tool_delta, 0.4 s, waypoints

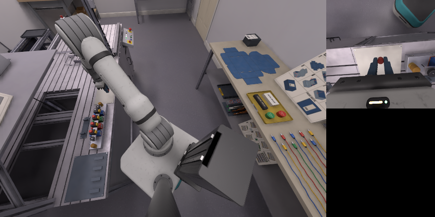R -434 670 536, 0 100 1, 14 1 -99, 17. Base. Camera 734, 0 87 49, 100 0 0

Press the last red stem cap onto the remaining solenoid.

R464639445499500500483 B500500500
